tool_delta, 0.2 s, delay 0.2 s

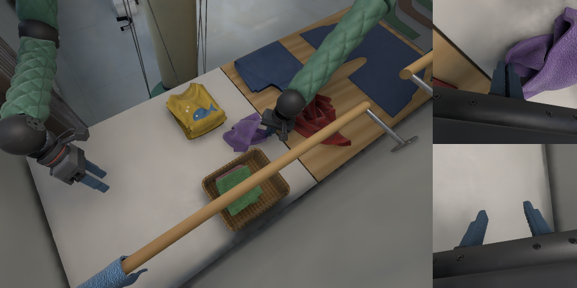R -287 606 162, 53 81 -25, 46 -53 -71, 59. L 251 758 408, -6 100 2, -96 -7 28, 3. Base. Camera 798, 5 91 42, 100 -5 0

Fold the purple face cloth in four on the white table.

R500500500 L501505461502500503499
